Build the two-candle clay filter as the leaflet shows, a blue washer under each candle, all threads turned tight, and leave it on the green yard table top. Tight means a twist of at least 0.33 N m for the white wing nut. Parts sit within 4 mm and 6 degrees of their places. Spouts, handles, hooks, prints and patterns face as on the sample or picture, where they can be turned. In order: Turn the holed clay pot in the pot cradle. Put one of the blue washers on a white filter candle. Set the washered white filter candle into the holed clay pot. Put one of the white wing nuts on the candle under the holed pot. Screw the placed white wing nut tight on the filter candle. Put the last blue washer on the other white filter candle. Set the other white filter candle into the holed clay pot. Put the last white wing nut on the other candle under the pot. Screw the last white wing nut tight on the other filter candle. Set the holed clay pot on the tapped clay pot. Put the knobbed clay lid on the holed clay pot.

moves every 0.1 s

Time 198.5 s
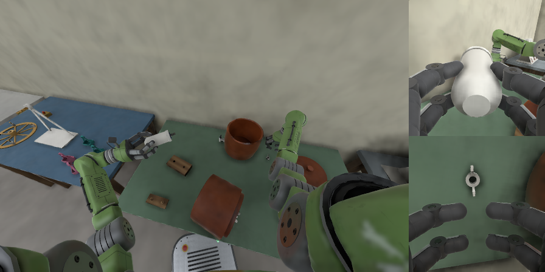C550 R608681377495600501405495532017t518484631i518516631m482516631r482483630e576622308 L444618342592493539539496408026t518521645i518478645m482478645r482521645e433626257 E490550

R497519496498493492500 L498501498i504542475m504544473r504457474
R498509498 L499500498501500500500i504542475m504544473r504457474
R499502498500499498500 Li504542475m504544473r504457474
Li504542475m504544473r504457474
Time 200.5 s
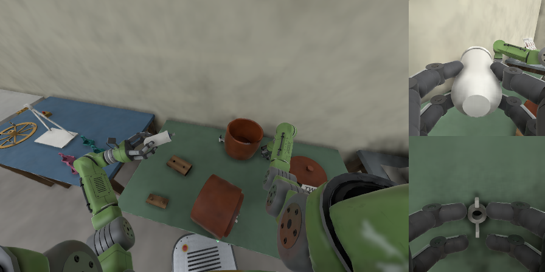C550 R606696371500600500404500529017t518484631i518516631m482516631r482483630e571630302 L443618342592493539539497408026t518521645i518478645m482478645r482521645e433626257 E490550

R499510498 Li504542475m504544473r504457474
R499504499 Li504542475m504544473r504457474
Li504542475m504544473r504457474
Li504542475m504544473r504457474
Li504542475m504544473r504457474
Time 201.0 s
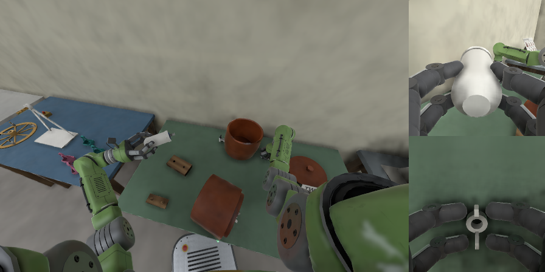C550 R606699371500600500404500529017t518484631i518516631m482516631r482483630e571630302 L443618342592493539539497408026t518521645i518478645m482478645r482521645e433626257 E490550

Rt500502500i500499500m500499500r500500501 Li504542475m504544473r504457474
Rt500506500i500495500m500495500r500504501 Li504542475m504544473r504457474
Li504542475m504544472r504457474
Rt500504500i500495500m500495500r500505500 Li504542475m504544472r504457474
Rt500503500i500495500m500495500r500506500 Li504542475m504544473r504457474
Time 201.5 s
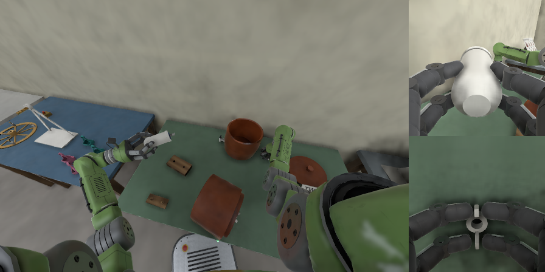C550 R606699371500600500404500529007t518489631i518512631m482512631r482487631e571630302 L443618342592493539539497408026t518521645i518479645m482478645r482522645e433626257 E490550

Rt500503500i500495500m500495500r500505500 Li504542475m504544473r504457474
Rt500503500i500495500m500495500r500505500 Li504543475m504544473r504457474
Rt500499500i500499500m500495500r500506500 Li504543475m504544473r504457474
Rt500504497i500492495m500492495r500509495 Li504542475m504544473r504457474
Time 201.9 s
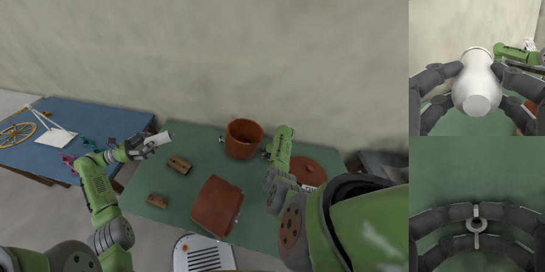C550 R606699371500600500404500529001t518491631i518508631m482508631r482491632e571630302 L443618342592493539539497408026t518521645i518479645m482478645r482522645e433626257 E490550

Rt500512490i500481485m500481485r500519485 Li504542475m504544473r504457474
Rt500519484i500473476m500473474r500527474 Li504542475m504544473r504457474
Rt500519485i500473477m500472475r500528474 Li504542475m504544473r504457474
Rt500518486 Li504542475m504544473r504457474
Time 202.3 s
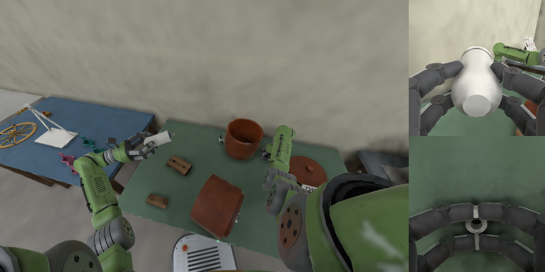C550 R606699371500600500404500529000t519492629i518507630m482507630r482492631e571630302 L443618342592493539539497408026t518521645i518479645m482478645r482522645e433626257 E490550

Rr500528475 Li504542475m504544473r504457474
Li504542475m504544473r504457474
Li504542475m504544473r504457474
R500497499 Li504542475m504544473r504457474
R500493499 Li504542475m504544473r504457474
R500488499 Li504542475m504544473r504457474
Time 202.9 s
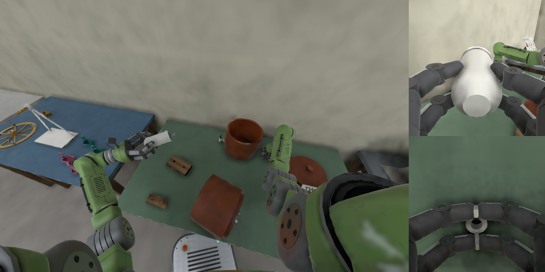C550 R606698371500600500404500529000t519492630i518507630m482507630r482492631e571630302 L443618342592493539539497408026t518521645i518479645m482478645r482522645e433626257 E490550

R499484499 Li504542475m504544473r504457474
R499485499 Li504542475m504544473r504457474
R499487499 L500499498501500501500i504542475m504544473r504457474
R500492499500492500500 L500499498515499507500i504542475m504544473r504457474
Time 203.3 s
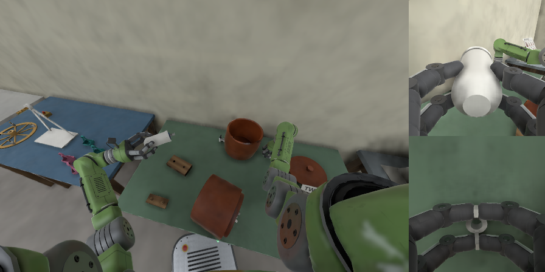C550 R606693371500600500404500529000t519492630i518507630m482507630r482492631e571630302 L443618342592493539539498408026t518521645i518479645m482478645r482522645e433626257 E490550

R500496499500481500500 L500500499535497515500i504542475m504544473r504457474
R500498499500474500500 L499500499548496520500i504542475m504544473r504457474
R499499499500472500500 L499499499552496521500i504542475m504544473r504457474
R499499499500471500500 L499499499552496522500i504542475m504544473r504457474
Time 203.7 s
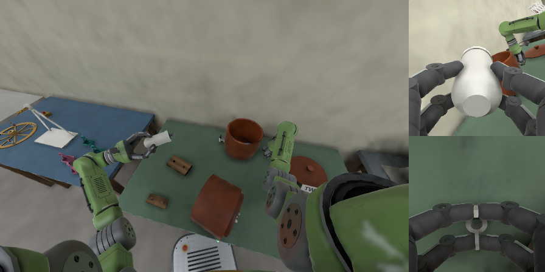C550 R606692371500600500400500496000t519492630i518507630m482507630r482492631e571630302 L443618342592493539535559427026t518521645i518479645m482478645r482522645e433629257 E490550

R499499499500471500500 L500499499552496522500i504542475m504544473r504457474
R500499499500472500500 L500499498552496522500i504542475m504544473r504457474
R500499498500473500500 L500500498552496521500i504542475m504544473r504457474
R493497495502480502500 L498504499540497517500i504542475m504544473r504457474
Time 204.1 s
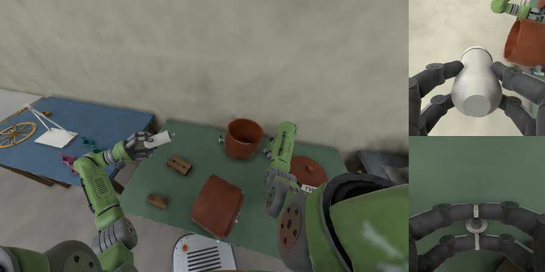C550 R606692370500600500410500457000t519492630i518507630m482507630r482492631e571630302 L443618342592493539512599492026t518521645i518479645m482478645r482522645e433632257 E490550

R484495489504489504500 L495510499523498511500i504542475m504544473r504457474
R473492481506494507500 L492519498514498508500i504542475m504544473r504457474
R463488475508495510500 L490525497514498508500i504542475m504544473r504457474
R457485471510495512500 L488528496515498508500i504542475m504544473r504457474
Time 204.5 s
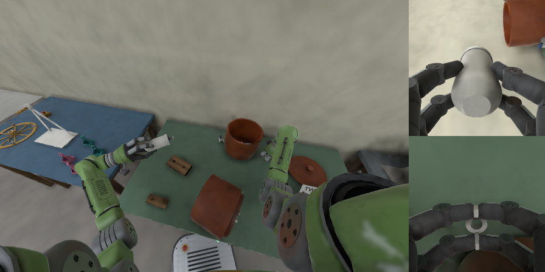C550 R598690365493600506416497446000t519492630i518507630m482507630r482492631e566637291 L441624342592494539498598517026t518521645i518479645m482478645r482522645e432634257 E490550

R455485470510495512500 L488529496516497509500i504542475m504544473r504457474
R455484471509495512500e482517464 L488529496516497509500i504542475m504544473r504457474
R455483473508495513500e483514467 L489527496515498509500i504542475m504544473r504457474e495501501
R454482477508494513500e485510471 L489526496514499508500i504542475m504544473r504457474
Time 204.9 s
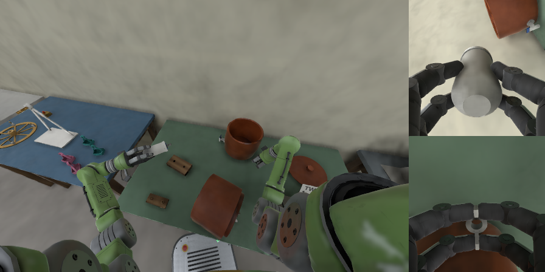C550 R577681353474594521422492438000t519493630i518507630m482507630r482492631e558645275 L436638341591497542484589542026t518521645i518479645m482478645r482522645e430635258 E490550

R453480480507494512500e485506474 L490525495514498508500i504542475m504544473r504457474
R452479484506494512500e487504479 L490525495514498508500i504542475m504544473r504457474
R453478488506493512500t500517487m500472475r500528474e490503483 L490523495513498507500i504542475m504544473r504457474
R459480492505494511500e493501488 L491519495512499506500i504542475m504544473r504457474
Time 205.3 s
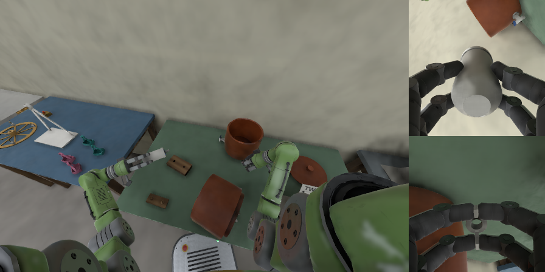C550 R557673347458587527429487430000t519493630i518507630m482507630r482492631e552647265 L431648340590498543474577558026t518521645i518479645m482478645r482522645e428636258 E490550

R468484495503495509500e495500493 L494515496509499505500i504542475m504544473r504457474
R481490497e498500497 L497508498505499504500i504542475m504544473r504457474
R493496498501499503500e500501499 Li504542475m504544473r504457474
Re501500500 L500499499i504542475m504544473r504457474
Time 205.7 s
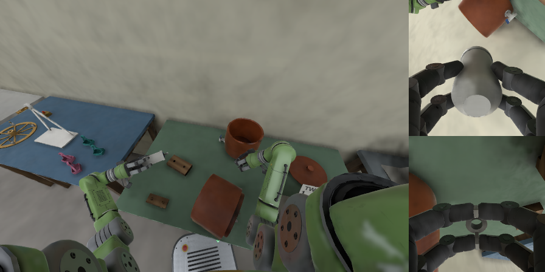C550 R548668345450582527434484427000t519493630i518507630m482507630r482492631e551647263 L430653339590499544469570564026t518521645i518479645m482478645r482522645e427637258 E490550

R501500500500500501500 Li504542475m504544473r504457474
Li504542475m504544473r504457474
Li504542475m504544473r504457474
R500499499 Li504542475m504544473r504457474 B497501496
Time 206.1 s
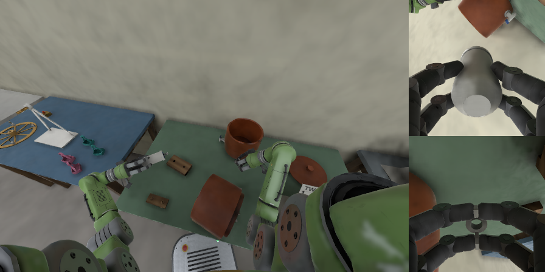C550 R547668345449582527434483427000t519492630i518507630m482507630r482492631e551647263 L429653339590499544469570564026t518521645i518479645m482478645r482522645e427637258 E490550

Li504542475m504544473r504457474 B491505486
Li504542475m504544473r504457474 B483510472
Li504542475m504544473r504457474 B476515458
Li504542475m504544473r504457474 B469520447
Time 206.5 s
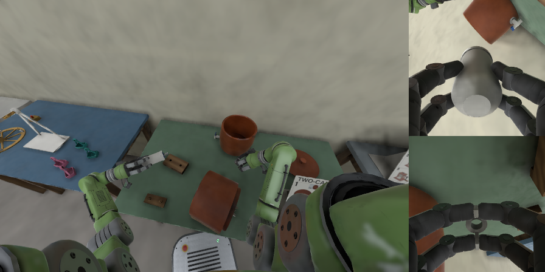C550 R547668344449582527434483427000t519492630i518507630m482507630r482492631e550647261 L429653338590500544469571564026t518521645i518479645m482478645r482522645e427637256 E490550

Li504542475m504544473r504457474 B463524438
Li504542475m504544473r504457474 B458526430
Li504542475m504544473r504457474 B456528424
Li504542475m504544473r504457474 B455529422
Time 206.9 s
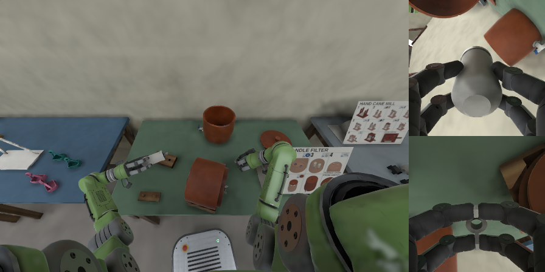C550 R547668345449582527434483427000t519493630i518507630m482507630r482492631e551647259 L429653338590499544469570564026t518521645i518479645m482478645r482522645e427637258 E490550

Li504542475m504544473r504457474 B455530422
Li504542475m504544473r504457474 B456529424
Li504542475m504544473r504457474 B459527429
Li504542475m504544473r504457474 B463523437
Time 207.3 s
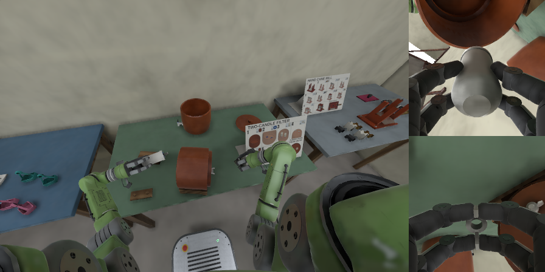C550 R547668346449582527434483427000t519493630i518507630m482507630r482492631e551647264 L429653339590499544469570564026t518521645i518479645m482478645r482522645e427637259 E490550

L500500500i504542475m504544473r504457474 B469519447
Li504542475m504544473r504457474 B475515458
Ri500473478m500472474r500529473 Li504542475m504544473r504457474 B482511470
Li504542475m504544473r504457474 B490506483
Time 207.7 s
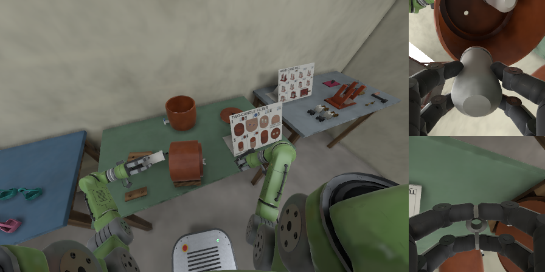C550 R547668346449582528434484427000t519493630i518507630m482507630r482492630e551647264 L430653339590499544469570564026t518521645i518479645m482478645r482522645e427637260 E490550

Li504542475m504544473r504457474
Li504542475m504544473r504457474
Li504542475m504544473r504457474
Li504542475m504544473r504457474
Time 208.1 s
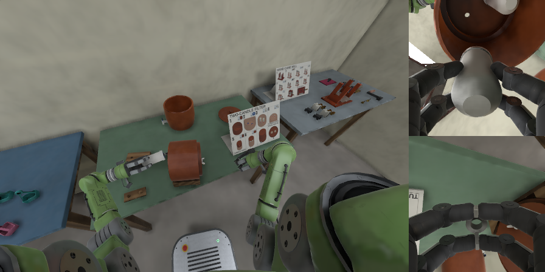C550 R547668345449582527434483427000t519493630i518507630m482507630r482492630e551647263 L430653339590499544469571564026t518521645i518479645m482478645r482522645e427637258 E490550

L501498497501500500500i504542475m504544473r504457474
Li504542475m504544473r504457474
L500499498i504542475m504544473r504457474
Li504542475m504544473r504457474
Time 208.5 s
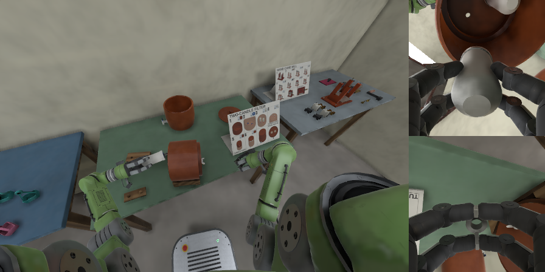C550 R547668345449582527434484427000t519493630i518507630m482507630r482492630e551647263 L430653339590499544469570564026t518521645i518479645m482478645r482522645e427637259 E490550

Li504542475m504544473r504457474
Li504542475m504544473r504457474
R500499499 Li504542475m504544473r504457474
R496497501501498503500 L501500498503500501500i504542475m504544473r504457474
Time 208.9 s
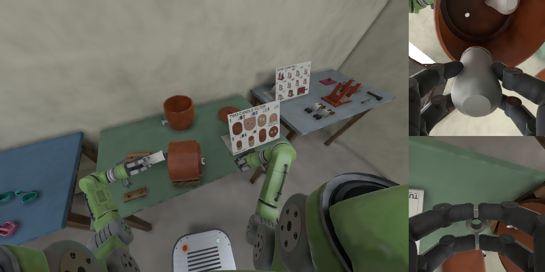C550 R547668345449582527434483427000t519493630i518507630m482507630r482492630e551647263 L430653339590499544469570564026t518521645i518479645m482478645r482522645e427637258 E490550

R492495503502496507500 L501501499506500503500i504542475m504544473r504457474
R487493506502494511500 L502503500510501504500i504542475m504544473r504457474
R484491507503493513500 L503504500512501505500i504542475m504544473r504457474
R482489508503492515500 L504505499514501505500i504542475m504544473r504457474
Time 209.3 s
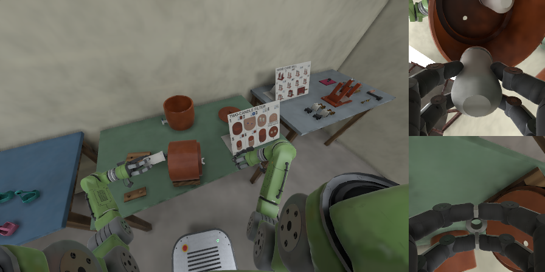C550 R542665348437573525442477421000t519493630i518507630m482507630r482492630e552647266 L430654339590498543467560573026t518521645i518479645m482478645r482522645e427637259 E490550

R482487508503491516500 L503505499514501506500i505542475m504544473r504457474
R482487507503491516500 L503505499514501506500i505542475m504544473r504457474
R482486506503491516500 L503504500514500506500i505542475m504544473r504457474
R482486506503491515500 L504505499514500506500i505542475m504544473r504457474
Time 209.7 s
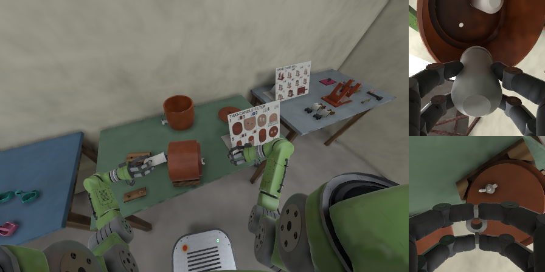C550 R533660351419556518459469414000t519493630i518507630m482507630r482492630e555645272 L432657339591497541463541584026t518521645i518479645m482478645r482522645e427638260 E490550

R482486506503491515500 L503504499515501506500i505542475m504544473r504457474
R483485506502491516500 L503504499515501506500t498472487i505542475m504544473r504457474
R483485505502491516500 L503504500514501506500i505542475m504544473r504457474
R483485505502491515500 L503505499513501505500i505542475m504544473r504457474
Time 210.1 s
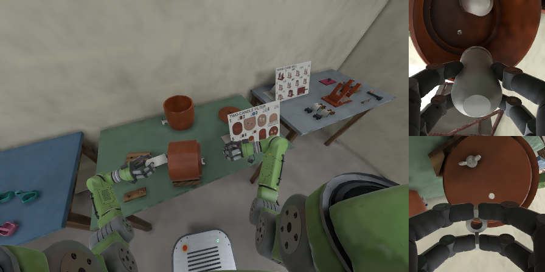C550 R526653354407536508479465409000t519493630i518507630m482507630r482492630e556644278 L433659339592497540462519590026t518521645i518479645m482478645r482522645e426639260 E490550

R484486504502491514500t500517488m500472473r500529472 L503504499513501505500i505542475m504544473r504457474
R488488502502493512500 L502503498511501504500i505542475m504544473r504457474
R492491501502495509500 L502502498509500503500i505542475m504544473r504457474
R496495500 L501500499505500502500i505542475m504544473r504457474
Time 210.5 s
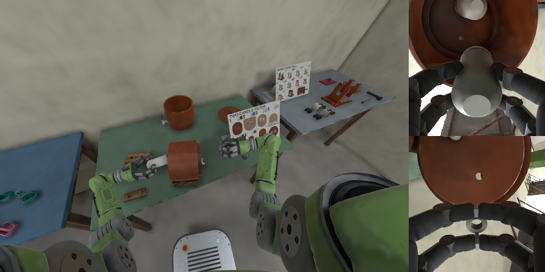C550 R520648355402520499494465407000t519493630i518507630m482507630r482492630e557642283 L434661339592496538462503593026t518521645i518479645m482478645r482522645e426639261 E490550

Li505542475m504544473r504457474
R500500499500500500500 L500499499i505542475m504544473r504457474
Li505542475m504544473r504457474
R498500499500499500500 Li505542475m504544473r504457474
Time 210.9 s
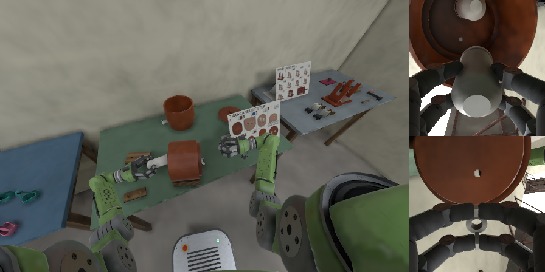C550 R519647355402518498496466406000t519493630i518507630m482507630r482492630e557642284 L434661339593496538462500593026t518521645i518479645m482478645r482522645e426639261 E490550

R490502498500497502500 L502499500500501500500i505542475m504544473r504457474
R480505498500495504500 L506500501i505542475m504544473r504457474
R474507498500494505500 L512500503500503500500i505542475m504544473r504457474
R473507498500494505500 L519499506500506500500i505542475m504544473r504457474
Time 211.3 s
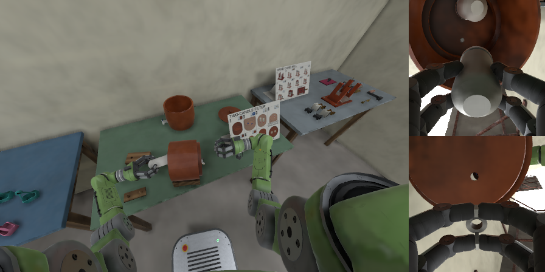C550 R512649355401514491503465406000t519493630i518507630m482507630r482492630e555642285 L436661339593496536464500593026t518521645i518479645m482478645r482522645e426639262 E490550

R481505498500496504500 L527498509500509501500i505542475m504544473r504457474
R491501499501498502500 L534498511499510501500i504542475m504544473r504457474
R498500499 L536497512500510501500i504542475m504544473r504457474
L535497512500510502500i504542475m504544473r504457474
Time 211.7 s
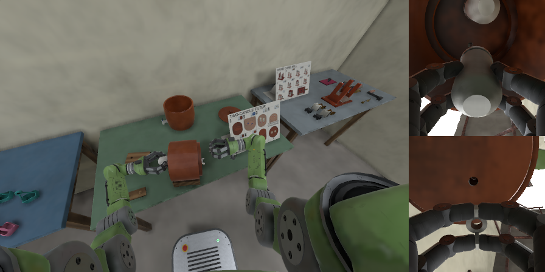C550 R507651354401510487509466406000t519493630i518507630m482507630r482492630e554642286 L449661344597498522478500597026t518521645i518479645m482478645r482522645e428637268 E490550

L532498511500509502500i504542475m504544473r504457474
L528498509500507501500i504542475m504544473r504457474
L523499505500505500500i504542475m504544473r504457474
L519498503500503500500i504542475m504544473r504457474
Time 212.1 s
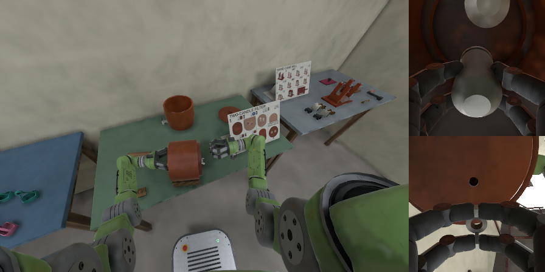C550 R507651354401510487509466406000t519493630i518507630m482507630r482492630e553642286 L461660348599499511489500599026t518521645i518479645m482478645r482522645e431635275 E490550

L514499501i504542475m504544473r504457474
L510499500i504542475m504544473r504457474
Li504542475m504544473r504457474
Li504542475m504544473r504457474
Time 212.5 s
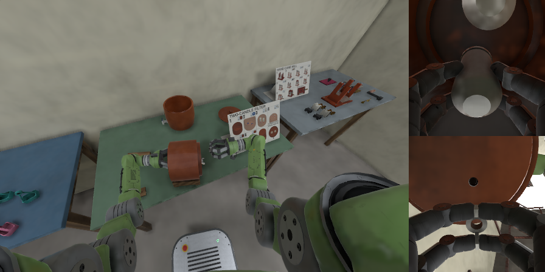C550 R507651354401510487509466406000t519493630i518507630m482507630r482492630e553642286 L466660348599499510490500599026t518521645i518479645m482478645r482522645e433636275 E490550

Li504542475m504544473r504457474
L500499499i504542475m504544473r504457474
Li504542475m504544473r504457474
Li504542475m504544473r504457474
Li504542475m504544473r504457474
R501499498 L501498499i504542475m504544473r504457474
Li504542475m504544473r504457474
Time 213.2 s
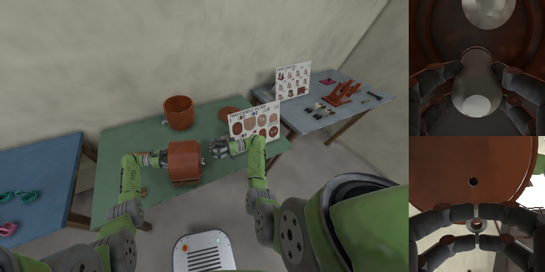C550 R507651354401510487509466406000t519493630i518507630m482507630r482492630e553642286 L466660348599499510490500599026t518521645i518479645m482478645r482522645e433636274 E490550

Li504542475m504544473r504457474
Li504542475m504544473r504457474
Li504542475m504544473r504457474
Li504542475m504544473r504457474
L501500498i504542475m504544473r504457474
L503500498i504542475m504544473r504457474
L505500498i504542475m504544473r504457474
L507500499i504542475m504544473r504457474
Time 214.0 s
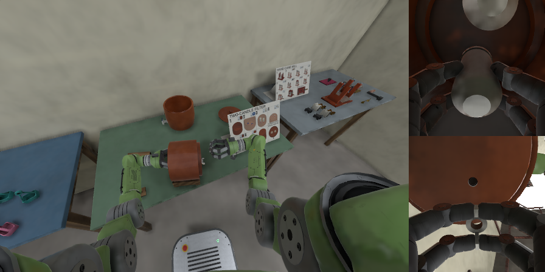C550 R507651354401510487509466406000t519493630i518507630m482507630r482492630e553642286 L467660348599499510490500599026t518521645i518479645m482478645r482522645e433636274 E490550

L508500499i504542475m504544473r504457474
L509499499i504542475m504544473r504457474
L510499500i504542475m504544473r504457474
L510499500i504542475m504544473r504457474
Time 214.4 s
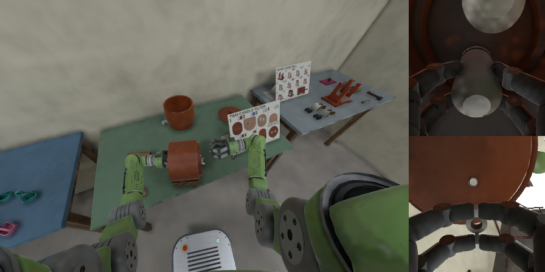C550 R507651354401510487509466406000t519493630i518507630m482507630r482492630e553642286 L471660348599499510490500599026t518521645i518479645m482478645r482522645e435637273 E490550

L508499500i504542475m504544473r504457474
L505499499i504542475m504544473r504457474
Li504542475m504544473r504457474
Li504542475m504544473r504457474
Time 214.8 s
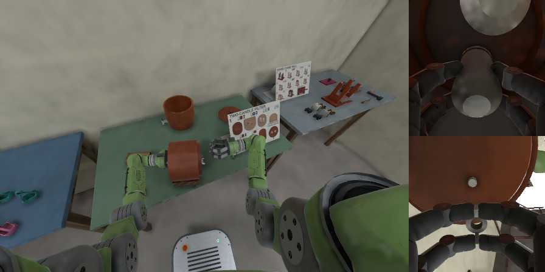C550 R507651354401510487509466406000t519493630i518507630m482507630r482492630e554642286 L473660349599499510490500599026t518521645i518479645m482478645r482522645e436637273 E490550

Li504542475m504544473r504457474
Li504542475m504544473r504457474
R499503498500500501500 Li504542475m504544473r504457474
R496509496499501503500 Li504542475m504544473r504457474
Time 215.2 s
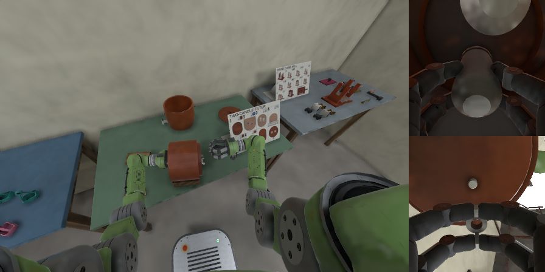C550 R507652354401509487509466406000t519493630i518507630m482507630r482492630e553642286 L473660349599499510490500599026t518521645i518479645m482478645r482522645e436637273 E490550

R493515495499502505500 Li504542475m504544473r504457474
R491519493499502506500 Li504542475m504544473r504457474
R491517494500502506500 Li504542475m504544473r504457474
R491511495500502504500 Li504542475m504544473r504457474
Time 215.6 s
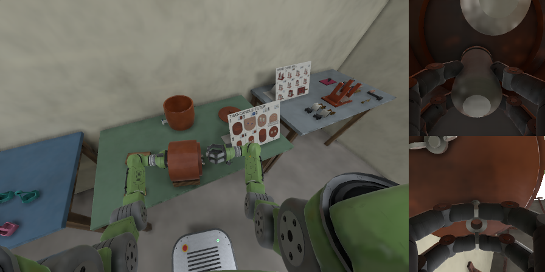C550 R503659352400501490509466406000t519493630i518507630m482507630r482492630e552644283 L473660349599499510490500599026t518521645i518479645m482478645r482522645e436637273 E490550

R493505497 Li504542475m504544473r504457474
R494501498 Li504542475m504544473r504457474
R496500499496500500500 Li504542475m504544473r504457474
R497499499488500499500 Li504542475m504544473r504457474
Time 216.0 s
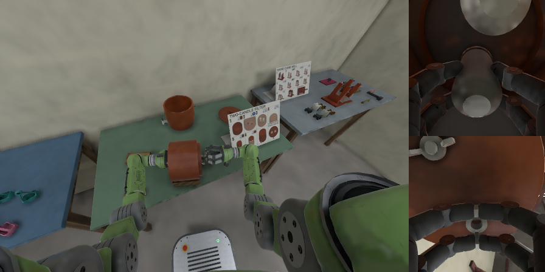C550 R500660351400500491509462408000t519493630i518507630m482507630r482492630e551644282 L473660349599499510490500599026t518521645i518479645m482478645r482522645e436637273 E490550

R497499499483500498500 Li504542475m504544473r504457474
R497499499481500498500 Li504542475m504544473r504457474
R497500498481500499500 Li504542475m504544473r504457474
R497500498481500499500 Li504542475m504544473r504457474
